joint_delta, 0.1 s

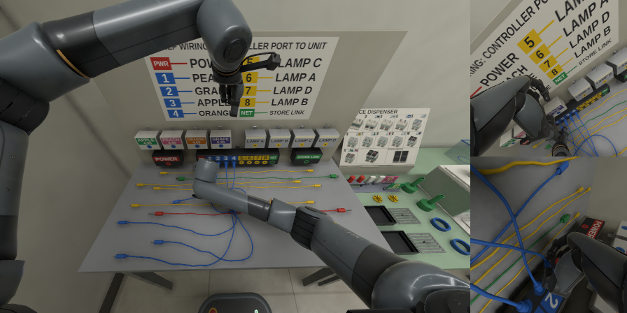R joints 44 7 -61 77 3 -60 -30, 632 104 52, 74 -37 -57, 16 91 -38, 1, tips 17 33 107, 25 56 109, 6 45 63, -14 43 56. L joints 103 50 -69 90 -103 86 -117, 564 -12 386, 0 0 -100, -100 0 0, 15, tips 17 -24 108, 26 -68 109, 6 -44 75, -13 -41 67. Torso joints 698. Base. Camera 132 -2 616, 71 -2 -70, -3 -100 0

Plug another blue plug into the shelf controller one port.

R509495505487511502495499t502509496i499490493m500500500r500500500 L500500500500500500500501t499500500i500500500m500500499r500500500 B500500500
